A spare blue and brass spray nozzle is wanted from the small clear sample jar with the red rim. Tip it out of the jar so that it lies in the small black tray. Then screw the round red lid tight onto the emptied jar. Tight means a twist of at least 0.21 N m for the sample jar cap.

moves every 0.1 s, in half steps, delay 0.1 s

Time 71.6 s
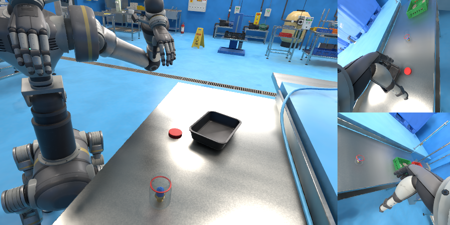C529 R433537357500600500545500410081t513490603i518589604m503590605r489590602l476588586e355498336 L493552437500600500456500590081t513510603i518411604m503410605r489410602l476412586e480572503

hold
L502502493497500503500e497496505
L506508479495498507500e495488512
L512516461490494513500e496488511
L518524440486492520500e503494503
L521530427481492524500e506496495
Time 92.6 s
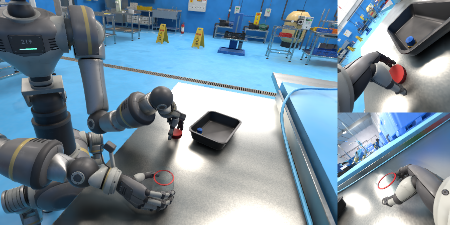C529 R502609342580531552555500416057t513505604i518574605m503575605r490575602l476580590e379580350 L512614411500600500449500414068t513502605i520420607m505423605r491466555l482467550e438612419

Rt500505500i500495500m500495500r500495500l501491502 Lt500495500m500505500
Rt499500500i500499500m500495500r500495500l500492501 Lt500494500m500505500
Ri500501500m500495500r500495500l500494500 Lt500494500m500505500
Rt500511500i500495500m500499500r500499500 Lt500495500m500505500
Rt502524497i500489499m500497499r500498500 Lt500495500m500505500
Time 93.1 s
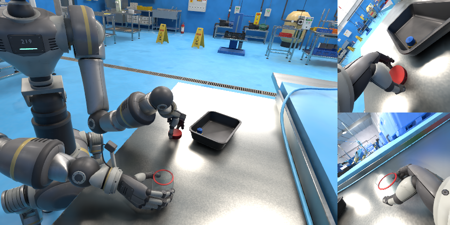C529 R502609342580531552555500416052t513505604i518571605m503570605r490569602l477568592e379580350 L512614412500600500449500414060t513495604i520413605m505431605r491466555l482467550e438612419

Rt502533493i500485498m500494498r500497500 Lt500499500m501500500
Rt502529494m500492499 Lt500493500i500503501m500502499
Rt501530494i499483498m500490499l500498500 Lt500487500i500506502m500506499r500500497l501500498
Lt500483499i500508502m499509498
Rt500529493 Ll501500498
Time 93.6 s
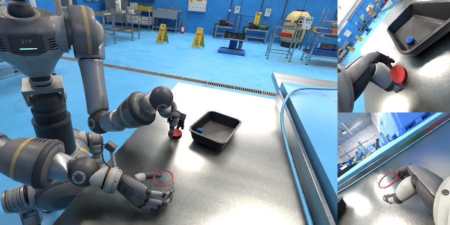C529 R502609342580531552555500416048t514510605i517569605m503571605r489570602l477566592e379580350 L512614412500600500449500414053t513491605i520419607m505431605r491466553l482467548e438612419

Li500504500m500512497r500500498l501500498
Li500503500r500500498
Lm500513497r500500498l500500498
Lt499486498r500500498l500500498
hold
Lr500500498l500499498
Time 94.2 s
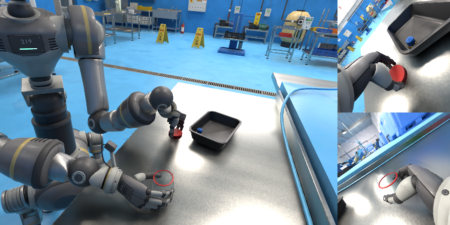C529 R502609342580531552555500416048t514510605i517569605m503571605r489570602l477566592e379580350 L512614412500600500449500414050t514490605i520424607m505430605r492466550l482467545e438612419

L500498500
L500490500500494500500e500494484
R500502500499500498500 L500478500500488500500r500499499l500499499e499484464
L499462498500480500500e500470442
R500502500497500500500 L500448500500472500500e506456427
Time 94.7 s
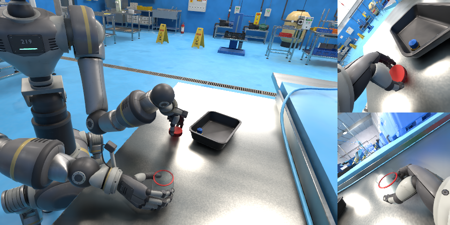C529 R502609342580531552555499416048t514510605i517569605m503571605r489570602l477566592e378581350 L512609412500600500457500410050t513490605i520424607m505430605r492466548l482466543e438609411

Rt499529493 L500440500500466500500e512446422
R501502502497500500500 L500436497500464500500r500499499l500499500e513438423
L499440490500464500500e514434427
L497448481503466500500e508432433
L494464456503468500500e495430436
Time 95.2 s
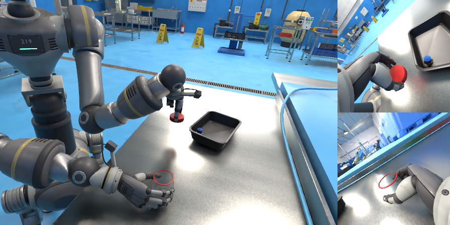C529 R502609342580532551555497416048t513510605i517569605m503570605r489570602l477566592e379581351 L512592408500600500492500400050t513490605i520424607m505430605r492465547l482465543e442591391

L488478431500470500500e485428439
L486492412500472500500e477424446
L485500402500474500500e477418449
L485502400500474500500e482414455
L484502398500474500500t498486498m501513498r499499499e493412461
